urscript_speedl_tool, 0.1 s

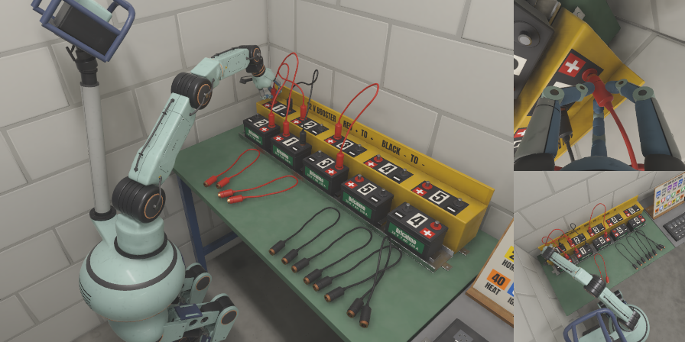R 28 764 1552, 36 84 40, 54 -54 64, 20, tips 0 -17 144, 16 9 145, -16 8 145. Base. Camera 949, -3 61 80, 100 5 0

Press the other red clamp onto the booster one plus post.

speedl(in_tool([-0.008, -0.022, 0.036, 0.00, 0.00, 0.00]), a=5)
rq_move(246)
set_thumb([0.000, 0.000, 0.000])
set_index([0.000, 0.000, 0.000])
set_middle([0.000, 0.000, 0.000])
set_base([0.000, 0.000, 0.00])
